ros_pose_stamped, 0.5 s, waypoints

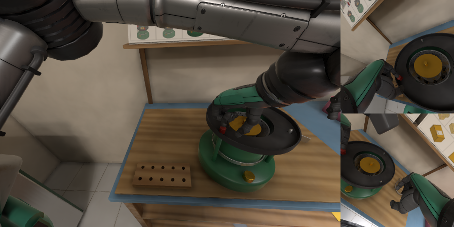R 447 -269 278, 0 0 -100, 94 33 0, 21, tips 15 22 124, 15 72 126, 6 43 74, -10 40 66, -21 39 59. L 410 -46 244, -1 -2 -100, -72 -70 2, 15, tips 16 -25 124, 15 -68 126, 7 -43 74, -10 -40 66, -21 -39 59. Base. Head 17 29. Camera 154 27 463, 75 26 -60, 29 -96 -5
right_pose: {position: {x: 0.4473, y: -0.2695, z: 0.2781}, orientation: {x: -0.577, y: -0.817, z: 0.001, w: 0.001}}
right_gripper: {position: 0.0205}
right_thumb: {thumb_x: 0.0148, thumb_y: 0.0223, thumb_z: 0.1242}
right_index: {index_x: 0.0150, index_y: 0.0721, index_z: 0.1256}
right_middle: {middle_x: 0.0064, middle_y: 0.0435, middle_z: 0.0742}
right_ring: {ring_x: -0.0097, ring_y: 0.0404, ring_z: 0.0661}
right_little: {little_x: -0.0213, little_y: 0.0389, little_z: 0.0592}
left_pose: {position: {x: 0.4102, y: -0.0455, z: 0.2443}, orientation: {x: 0.921, y: -0.388, z: 0.000, w: 0.009}}
left_gripper: {position: 0.0154}
left_thumb: {thumb_x: 0.0156, thumb_y: -0.0253, thumb_z: 0.1239}
left_index: {index_x: 0.0150, index_y: -0.0681, index_z: 0.1257}
left_middle: {middle_x: 0.0065, middle_y: -0.0435, middle_z: 0.0742}
left_ring: {ring_x: -0.0102, ring_y: -0.0398, ring_z: 0.0664}
left_little: {little_x: -0.0213, little_y: -0.0387, little_z: 0.0594}
base: {forward: 0.0000, left: 0.0000, turn_left: 0.000}
head: {pan: 0.301, tilt: 0.500}

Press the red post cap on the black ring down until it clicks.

right_pose: {position: {x: 0.4480, y: -0.2695, z: 0.2786}, orientation: {x: -0.577, y: -0.817, z: 0.000, w: 0.002}}
right_gripper: {position: 0.0192}
right_thumb: {thumb_x: 0.0149, thumb_y: 0.0217, thumb_z: 0.1244}
right_index: {index_x: 0.0150, index_y: 0.0718, index_z: 0.1250}
right_middle: {middle_x: 0.0063, middle_y: 0.0439, middle_z: 0.0744}
right_ring: {ring_x: -0.0096, ring_y: 0.0404, ring_z: 0.0661}
right_little: {little_x: -0.0210, little_y: 0.0386, little_z: 0.0592}
left_pose: {position: {x: 0.4220, y: -0.0335, z: 0.2419}, orientation: {x: 0.921, y: -0.389, z: -0.002, w: 0.000}}
left_gripper: {position: 0.0155}
left_thumb: {thumb_x: 0.0154, thumb_y: -0.0252, thumb_z: 0.1239}
left_index: {index_x: 0.0154, index_y: -0.0685, index_z: 0.1256}
left_middle: {middle_x: 0.0065, middle_y: -0.0435, middle_z: 0.0743}
left_ring: {ring_x: -0.0103, ring_y: -0.0397, ring_z: 0.0665}
left_little: {little_x: -0.0210, little_y: -0.0388, little_z: 0.0595}
base: {forward: -0.0001, left: -0.0005, turn_left: 0.000}
